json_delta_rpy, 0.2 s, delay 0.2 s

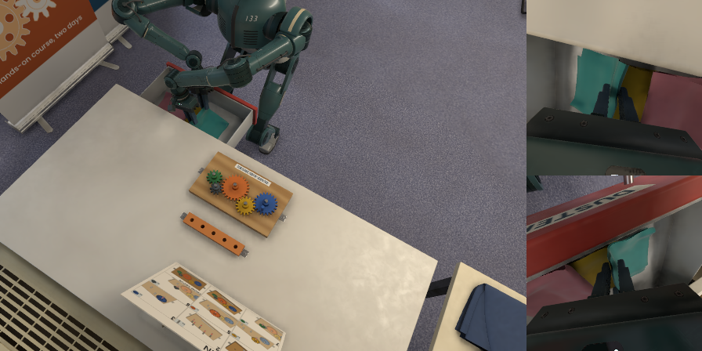R 339 -41 725, 31 35 -88, 2 93 37, 14. L 428 -42 720, 12 36 -93, -1 -93 -36, 17. Base. Camera 1040 584 1955, -40 -17 -90, -50 86 6

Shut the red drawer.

{"right": {"position": {"x": -0.2, "y": -5.8, "z": 0.8}, "rotation": {"roll": -0.3, "pitch": -0.2, "yaw": 0.0}, "grip": 0.28}, "left": {"position": {"x": -0.1, "y": -5.1, "z": 1.5}, "rotation": {"roll": -0.5, "pitch": -0.2, "yaw": 0.0}, "grip": 0.29}}
